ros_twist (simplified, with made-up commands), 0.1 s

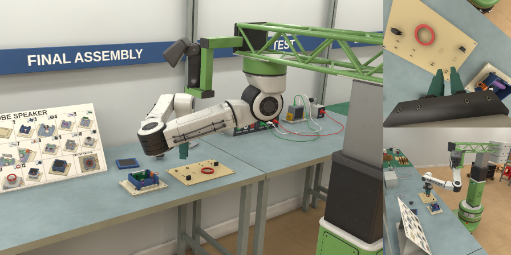R 696 59 90, -1 0 -100, -66 75 0, 19. Base. Camera -604 937 732, 78 -55 -31, -57 -82 3

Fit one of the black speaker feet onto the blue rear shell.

twist: {linear: {x: -0.014, y: -0.219, z: -0.005}, angular: {x: -0.03, y: 0.02, z: 1.15}}
gripper: {position: 0.019}
cmd_vel: {linear: {x: 0.000, y: 0.000}, angular: {z: 0.00}}
